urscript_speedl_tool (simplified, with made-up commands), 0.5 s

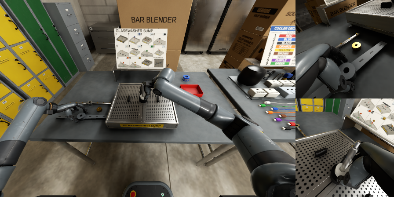R -25 438 465, -28 95 -12, -40 0 92, 18, tips 16 22 124, 26 69 125, 6 44 74, -13 40 66. L -435 532 374, 35 93 -11, -30 0 -95, 57, tips 17 -9 124, 27 -83 125, 6 -83 125, -13 -41 60. Base. Head 0 45. Camera 554, 0 71 71, 100 0 0

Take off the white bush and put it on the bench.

right: speedl(in_tool([0.002, 0.001, -0.012, 0.00, 0.00, 0.00]), a=5)
right: rq_move(250)
right: set_thumb([0.002, 0.013, -0.004])
right: set_index([-0.001, -0.015, -0.003])
right: set_middle([0.000, 0.000, -0.007])
right: set_ring([0.000, 0.000, -0.008])
left: speedl(in_tool([0.007, 0.000, -0.016, 0.00, 0.00, 0.00]), a=5)
left: rq_move(88)
left: set_thumb([0.000, 0.002, 0.000])
left: set_index([-0.001, -0.005, 0.000])
left: set_middle([0.000, -0.006, 0.000])
left: set_ring([0.001, 0.002, 0.009])
set_base([0.000, 0.000, 0.000])
set_head([0.00, 0.00])
